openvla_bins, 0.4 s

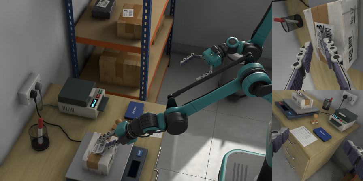R 248 -85 2000, -84 52 -15, -50 -63 59, 116. L -133 217 1743, -71 37 60, 66 65 38, 26. Camera 1516, 2 -72 -69

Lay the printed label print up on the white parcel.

128 128 128 128 128 128 255 135 131 128 130 129 130 57
